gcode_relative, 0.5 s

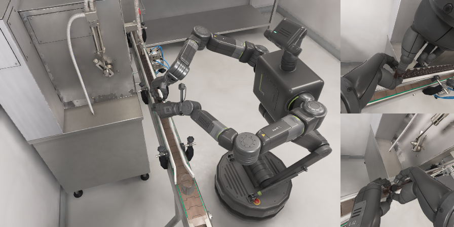R 599 -149 1024, 1 0 -100, 69 -72 0, 29, tips 15 25 124, 24 69 125, 6 69 125, -10 40 66, -21 39 59. L 595 -145 974, 0 -81 -59, -100 0 0, 25, tips 14 -30 124, 23 -70 125, 6 -70 125, -10 -43 56, -22 -42 51. Camera 757 784 1884, -15 -68 -72, -97 26 -4

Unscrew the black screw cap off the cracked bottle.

T1 G91 G1 X-0.6 Y0.4 Z-8.0 A-0.1 B0.2 C-9.1 S29.1
T2 G91 G1 X0.2 Y0.5 Z0.0 A0.0 B0.0 C0.0 S9.9
